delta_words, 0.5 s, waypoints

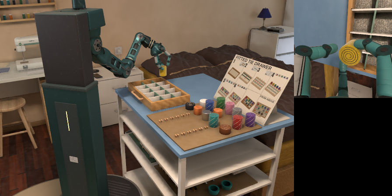R 102 549 1826, 42 91 -4, -90 42 9, 42, tips 0 -21 148, 29 17 152, -29 17 152. Base. Camera 724, -1 39 92, 100 3 0

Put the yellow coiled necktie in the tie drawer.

R down 44 close 15t500500500i482490493m518490493 B500500500
